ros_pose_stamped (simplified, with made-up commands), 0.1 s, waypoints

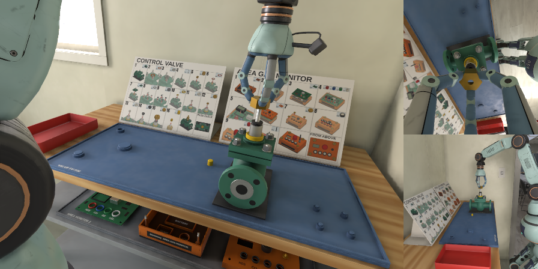R 410 -197 1115, 0 1 -100, -71 71 1, 32, tips 0 -24 146, 21 12 146, -21 12 146. Base. Camera -106 -242 1238, 86 30 -41, 36 -93 6
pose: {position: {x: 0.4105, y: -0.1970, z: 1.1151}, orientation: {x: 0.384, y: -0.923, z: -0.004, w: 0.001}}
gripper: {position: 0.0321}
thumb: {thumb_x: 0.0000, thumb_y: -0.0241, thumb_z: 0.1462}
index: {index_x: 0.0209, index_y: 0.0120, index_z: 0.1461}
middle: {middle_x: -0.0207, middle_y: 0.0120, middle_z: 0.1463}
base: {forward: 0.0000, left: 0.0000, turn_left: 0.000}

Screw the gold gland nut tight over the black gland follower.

pose: {position: {x: 0.4109, y: -0.1972, z: 1.0934}, orientation: {x: 0.383, y: -0.924, z: -0.004, w: 0.001}}
gripper: {position: 0.0178}
thumb: {thumb_x: 0.0000, thumb_y: -0.0083, thumb_z: 0.1393}
index: {index_x: 0.0011, index_y: 0.0003, index_z: 0.1362}
middle: {middle_x: -0.0007, middle_y: -0.0010, middle_z: 0.1353}
base: {forward: 0.0002, left: 0.0001, turn_left: 0.000}
